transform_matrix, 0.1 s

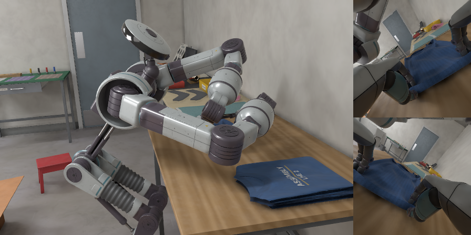R 590 137 26, -13 24 -96, -45 85 27, 10, tips 22 41 153, 30 72 155, 5 71 155. L 404 39 26, -12 23 -97, 45 -85 -26, 12, tips 22 -40 153, 30 -73 155, 6 -73 155. Base. Camera 540 -1545 608, -16 95 -28, 99 15 -5
right matrix: -0.883 -0.452 -0.125 0.590 -0.469 0.851 0.237 0.137 -0.001 0.268 -0.963 0.026; gripper: 0.010; thumb: 0.022 0.041 0.153; index: 0.030 0.072 0.155; middle: 0.005 0.071 0.155
left matrix: 0.882 0.455 -0.124 0.404 0.471 -0.852 0.230 0.039 -0.001 -0.261 -0.965 0.026; gripper: 0.012; thumb: 0.022 -0.040 0.153; index: 0.030 -0.073 0.155; middle: 0.006 -0.073 0.155
base: 0.000 0.000 0.000

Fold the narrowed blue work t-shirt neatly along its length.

right matrix: -0.883 -0.452 -0.125 0.589 -0.469 0.852 0.235 0.138 0.001 0.266 -0.964 0.025; gripper: 0.000; thumb: 0.022 0.046 0.153; index: 0.030 0.065 0.155; middle: 0.005 0.066 0.154
left matrix: 0.881 0.456 -0.125 0.404 0.472 -0.851 0.230 0.041 -0.002 -0.261 -0.965 0.025; gripper: 0.000; thumb: 0.022 -0.045 0.153; index: 0.030 -0.067 0.155; middle: 0.006 -0.066 0.154
